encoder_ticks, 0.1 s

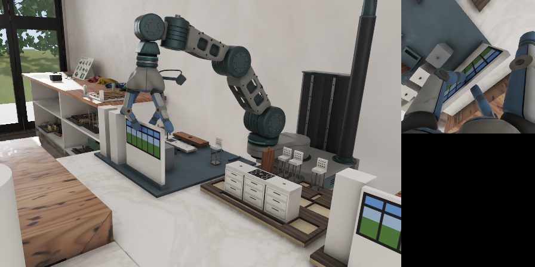R joints 6 2 31 49 6 96 -14, 680 -83 172, 8 0 -100, 100 0 8, 21, tips 0 -20 158, 124 0 138, 0 20 158, -124 0 138. Torso joints 595. Base. Camera 1131 688 404, -63 -73 -28, -76 65 3
2116,2066,2396,2602,2121,3144,1891,21,0,-20,158,124,0,138,0,20,158,-124,0,138,595,0,0,2048

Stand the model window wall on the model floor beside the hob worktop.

2115,2066,2396,2602,2121,3143,1891,12,0,-15,158,124,0,138,0,15,158,-124,0,138,595,0,0,2048
